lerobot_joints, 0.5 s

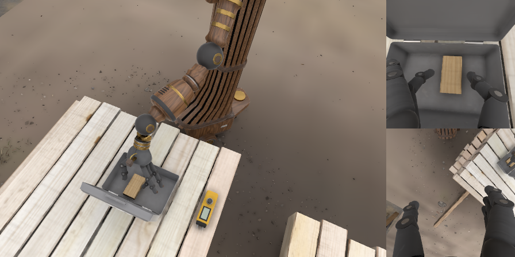R joints 111 -22 6 8 -115 -66, 666 22 1473, 0 0 -100, 0 100 0, 126, tips 0 -75 145, 23 74 147, 0 74 147, -23 74 147. L joints 27 28 42 0 -43 125, 625 648 865, 38 48 -79, 69 -72 -10, 65, tips 0 42 145, 23 -99 133, 0 -41 147, -23 -102 130. Torso joints 927. Camera 651 1061 1853, -28 -47 -84, -92 39 9
{"right_j1.pos": 111.0, "right_j2.pos": -21.6, "right_j3.pos": 5.9, "right_j4.pos": 8.4, "right_j5.pos": -115.4, "right_j6.pos": -66.1, "right_grip.pos": 100, "right_thumb_x.pos": 0.0, "right_thumb_y.pos": -75.3, "right_thumb_z.pos": 145.1, "right_index_x.pos": 23.0, "right_index_y.pos": 73.6, "right_index_z.pos": 146.7, "right_middle_x.pos": 0.0, "right_middle_y.pos": 73.6, "right_middle_z.pos": 146.7, "right_ring_x.pos": -23.0, "right_ring_y.pos": 73.6, "right_ring_z.pos": 146.7, "left_j1.pos": 27.4, "left_j2.pos": 28.2, "left_j3.pos": 41.5, "left_j4.pos": -0.5, "left_j5.pos": -42.8, "left_j6.pos": 125.1, "left_grip.pos": 52, "left_thumb_x.pos": 0.0, "left_thumb_y.pos": 42.2, "left_thumb_z.pos": 144.5, "left_index_x.pos": 23.0, "left_index_y.pos": -98.8, "left_index_z.pos": 132.5, "left_middle_x.pos": 0.0, "left_middle_y.pos": -40.6, "left_middle_z.pos": 146.5, "left_ring_x.pos": -23.0, "left_ring_y.pos": -101.9, "left_ring_z.pos": 129.5, "t1.pos": 927.1}

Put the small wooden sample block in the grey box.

{"right_j1.pos": 111.9, "right_j2.pos": -21.6, "right_j3.pos": 4.3, "right_j4.pos": 8.7, "right_j5.pos": -114.6, "right_j6.pos": -66.2, "right_grip.pos": 100, "right_thumb_x.pos": 0.0, "right_thumb_y.pos": -75.3, "right_thumb_z.pos": 145.1, "right_index_x.pos": 23.0, "right_index_y.pos": 73.6, "right_index_z.pos": 146.8, "right_middle_x.pos": 0.0, "right_middle_y.pos": 73.6, "right_middle_z.pos": 146.8, "right_ring_x.pos": -23.0, "right_ring_y.pos": 73.6, "right_ring_z.pos": 146.8, "left_j1.pos": 9.1, "left_j2.pos": 33.5, "left_j3.pos": 76.3, "left_j4.pos": 2.2, "left_j5.pos": -57.7, "left_j6.pos": 134.6, "left_grip.pos": 53, "left_thumb_x.pos": 0.0, "left_thumb_y.pos": 43.3, "left_thumb_z.pos": 144.5, "left_index_x.pos": 23.0, "left_index_y.pos": -102.2, "left_index_z.pos": 129.4, "left_middle_x.pos": 0.0, "left_middle_y.pos": -41.8, "left_middle_z.pos": 146.5, "left_ring_x.pos": -23.0, "left_ring_y.pos": -102.1, "left_ring_z.pos": 129.4, "t1.pos": 927.2}
